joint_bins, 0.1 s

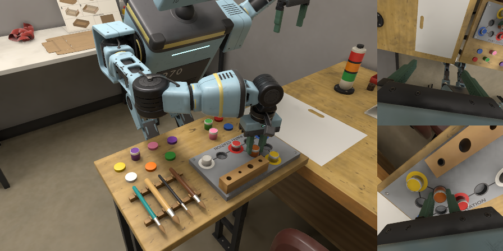R joints 120 11 -88 75 -91 93 -96, 567 -28 38, 0 -2 -100, -34 -94 2, 28. L joints 9 126 60 111 134 -103 52, 367 285 316, 0 0 -100, 0 -100 0, 110. Torso joints 357. Base. Camera 990 -563 610, -67 45 -59, 56 83 0

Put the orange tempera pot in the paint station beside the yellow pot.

128 128 128 128 128 128 128 1 128 128 128 128 128 128 128 255 128 128 128 128
